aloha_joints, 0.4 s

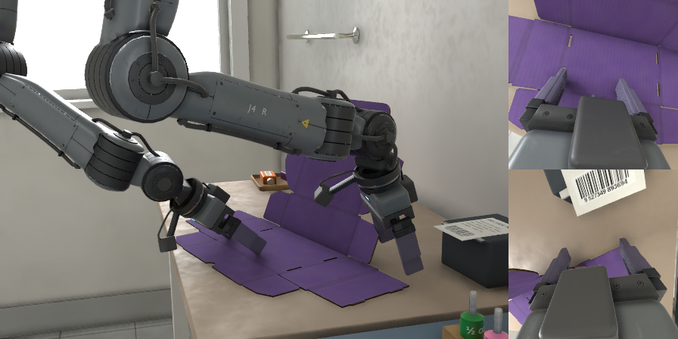R joints -17 -2 9 96 -2 -57 26, 391 -297 844, 36 -4 -93, -51 -85 -16, 94. L joints -15 4 -59 76 44 -16 13, 298 -21 821, 74 -13 -66, -17 -99 0, 94. Torso joints 631. Base. Camera -390 -854 1182, 64 74 -21, 75 -66 -3
[-0.261, 0.073, -1.022, 1.322, 0.771, -0.283, 0.223, 1.00, -0.300, -0.043, 0.152, 1.670, -0.042, -0.997, 0.450, 1.00, 0.631, 0.000, 0.000, 0.000]

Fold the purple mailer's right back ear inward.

[-0.259, 0.072, -1.015, 1.300, 0.753, -0.295, 0.235, 1.00, -0.503, -0.082, 0.152, 1.788, -0.113, -0.780, 0.426, 1.00, 0.629, 0.000, 0.000, 0.000]
